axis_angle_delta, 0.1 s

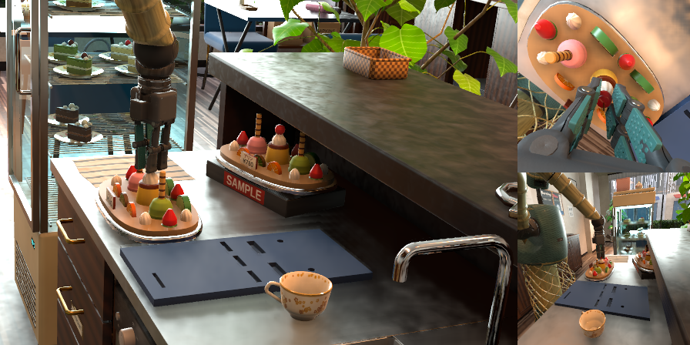R 612 -33 118, 0 0 -100, 65 -76 0, 19. Base. Camera 466 -1687 657, 21 93 -31, 98 -19 8

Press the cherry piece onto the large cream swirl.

position: 0.0 0.0 0.2; rotation: -0.82 0.53 0.20 0.1; gripper: 0.9
base: 0.0 0.0 0.0
